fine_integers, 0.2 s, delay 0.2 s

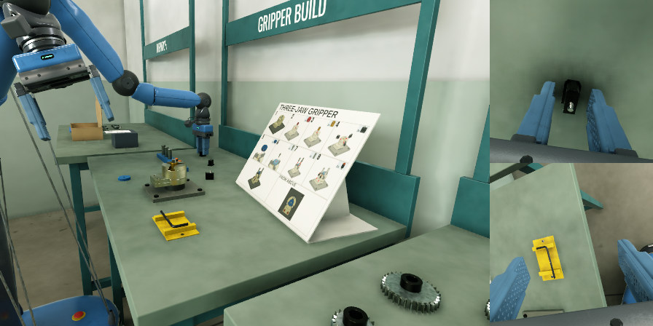R 392 -367 239, 38 -18 -91, -88 -36 -30, 94. L 551 443 24, 0 0 -100, -62 78 0, 36. Base. Camera 640 -897 305, 8 97 -24, 100 -7 3
39217,-36727,23929,-24507,17308,-6501,9400,55062,44347,2356,10370,-29613,-4,3557,0,0,0

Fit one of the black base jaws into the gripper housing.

39191,-36732,23934,-24504,17308,-6503,9400,55056,44349,2419,10399,-29693,26,0,-7,10,1
